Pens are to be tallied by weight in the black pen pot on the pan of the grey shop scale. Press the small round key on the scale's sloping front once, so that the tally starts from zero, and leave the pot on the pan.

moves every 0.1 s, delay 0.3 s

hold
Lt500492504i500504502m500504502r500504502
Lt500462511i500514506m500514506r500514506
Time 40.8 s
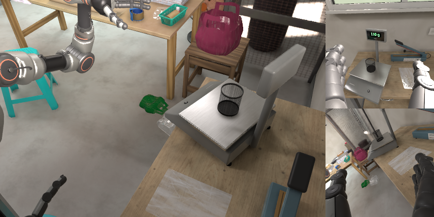C545 R443660324571516569559541430126t500425645i523574647m500574647r477574647e352706249 L473603456590513458456510411126t500576645i523426647m500426647r477426647e406675498

Lt500429507i500537510m500537510r500537510
Lt500404490i500558507m500558507r500558507
Lt500413476i500546504m500546504r500546504
hold
Lt500474486
Lt500490494i500509498m500517498r500509498
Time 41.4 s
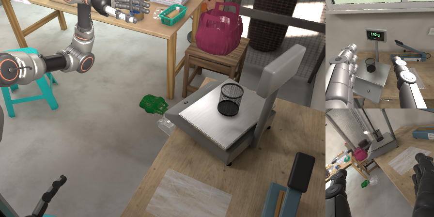C545 R443660324571516569559541430126t500425645i523574647m500574647r477574647e352706249 L473603456590513458456510411046t500521656i523457656m500457656r477457656e406675498

Lt500496496i500511491m500525490r500511491
Lt500508499i500509474m500523473r500509474
Lt500516500i500503459m500519456r500503459
Lt500518500i500493463m500513460r500493463
Lt500518503m500514468
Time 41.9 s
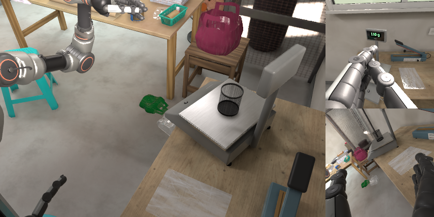C545 R443660324571516569559541430126t500425645i523574647m500574647r477574647e352706249 L473603456590513458456510411000t500482645i523490654m500473657r477490654e406675498

Li500493492m500502487r500493492
Lt500505500i500496497m500499496r500496497
Lt500501499m500500496
L502506502501500502500m500501496
L505516505501500504500m500501497
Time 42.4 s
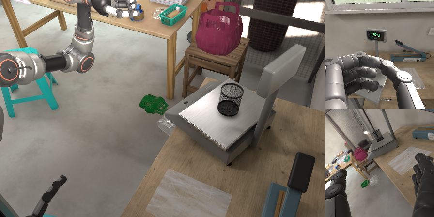C545 R443660324571516569559541430126t500425645i523574647m500574647r477574647e352706249 L473603456590513458456510411000t500500645i523491610m500487614r477491610e406675498

L508526508502499506500m500501498
L510534510503499508500
L512540511503500510500t500499501m500501499
L514544512504499511500
L515546512504499512500
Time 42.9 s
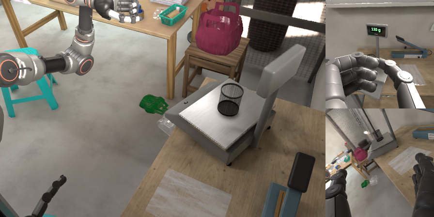C545 R443660324571516569559541430126t500425645i523574647m500574647r477574647e352706249 L475610458589519458456509411000t500501644i523489608m500488609r477489608e405678497

L515546511504499512500
L516546510504499511500
L516546509504499511500
L517545508504499512500e495504499
L518545507505499512500e498502500
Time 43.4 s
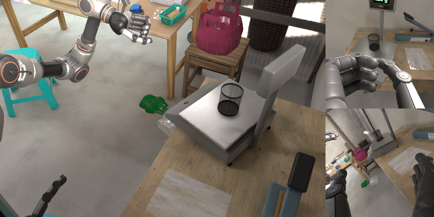C545 R443660324571516569559541430126t500425645i523574647m500574647r477574647e352706249 L483634465583539461455506411000t500500645i523489608m500489608r477489608e399686495

L519546505505499511500e498500501
L520545503504499511500e500498501
L521544502504499511500e504496501
L523544500504499511500e508494501
L523541497504498511500e512493500
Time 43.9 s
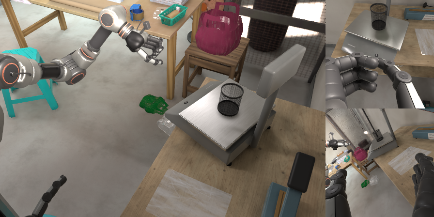C545 R443660324571516569559541430126t500425645i523574647m500574647r477574647e352706249 L493660469573559466455504411000t500500645i523489608m500489608r477489608e395688495

L522537494504498510500e515493498
L519530493503499508500e515494497
L517524492503500506500e515495496
L514518493502499505500e514496495
L511512494501499504500e512497495
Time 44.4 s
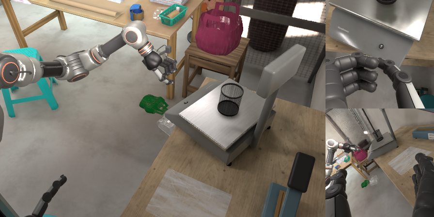C545 R443660324571516569559541430126t500425645i523574647m500574647r477574647e352706249 L505684468559576472457501410000t500500645i523489608m500489608r477489608e401685494

L507507496501500502500
hold
hold
hold
hold
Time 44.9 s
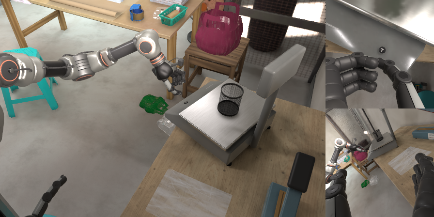C545 R443660324571516569559541430126t500425645i523574647m500574647r477574647e352706249 L511694465552582475457500410000t500500645i523489608m500489608r477489608e408683492

L501501499
L503502498
L503503498
L503503498
L504503497
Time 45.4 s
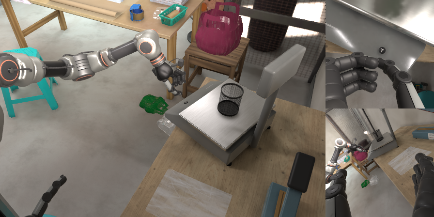C545 R443660324571516569559541430126t500425645i523574647m500574647r477574647e352706249 L512694465552581475457500410000t500500645i523489608m500489608r477489608e408683492

L504503497
L503503498
L503503498
L503503498
L503504498
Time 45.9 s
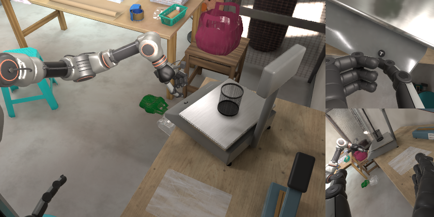C545 R443660324571516569559541430126t500425645i523574647m500574647r477574647e352706249 L514696463552581475457500410000t500500645i523489608m500489608r477489608e409684491

L503504498
L503503498
L503503498
L502504498
L502505498
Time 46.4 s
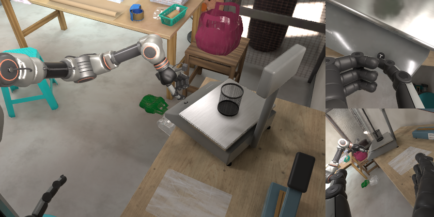C545 R443660324571516569559541430126t500425645i523574647m500574647r477574647e352706249 L515698462552581475457500410000t500500645i523489608m500489608r477489608e410684490

L502505498
L502504498
L502504498
L501504498
L502505498
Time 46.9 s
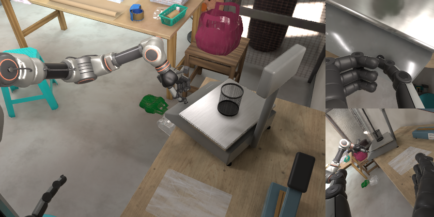C545 R443660324571516569559541430126t500425645i523574647m500574647r477574647e352706249 L517700461552581475457500410000t500500645i523489608m500489608r477489608e411685489

L502506498
L503507498t500502501
L501501500
L501500501t500504502
Lt500505503
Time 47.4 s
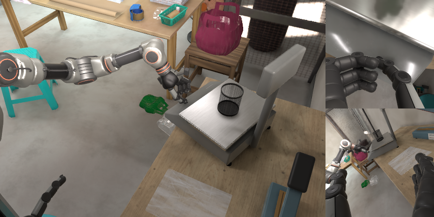C545 R442660324571516569559541430126t500425645i523574647m500574647r477574647e352706249 L517701460553581475457500410000t500498644i523489608m500489608r477489608e411686488

hold
Lt500505503
hold
L501502500t500505503
L499499501
